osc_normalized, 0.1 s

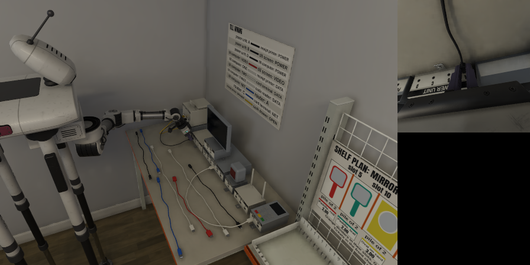R 838 294 834, 44 1 -90, 0 100 1, 12. Base. Camera 290 -1094 1850, 34 77 -55, 92 -40 0

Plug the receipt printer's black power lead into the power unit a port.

[0.000, 0.000, 0.000, 0.000, 0.000, 0.000, 0.51, 0.000, 0.000, 0.000]
